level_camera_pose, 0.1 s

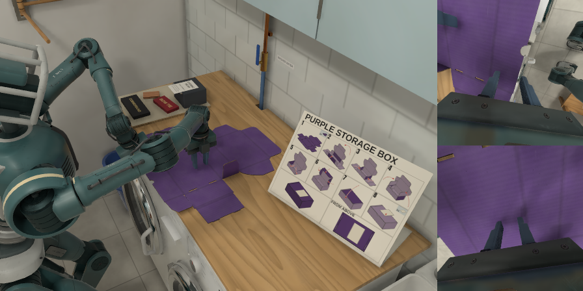R -67 951 1128, 0 100 0, 86 0 51, 32. L -258 942 1107, 29 94 17, -82 33 -46, 43. Base. Camera 980, 0 61 79, 100 0 0
R483738532500600500586500551032 L435736527529594517418533454043 B500500500

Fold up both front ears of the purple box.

R483734525504600502572495569000 L434733528527595514407529478020
